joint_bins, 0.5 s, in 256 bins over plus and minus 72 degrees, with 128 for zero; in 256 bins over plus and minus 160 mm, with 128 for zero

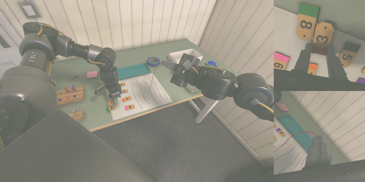R joints 73 14 -69 109 -28 -27 26, 526 168 306, 35 92 -19, 56 -5 83, 0. L joints 98 59 -119 121 -69 -7 120, 409 390 21, 0 0 -100, 49 87 0, 29. Torso joints 654. Camera 117 44 586, 56 36 -74, 54 -84 0

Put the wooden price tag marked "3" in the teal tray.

129 131 129 121 125 144 129 0 136 126 131 133 126 129 93 1 130
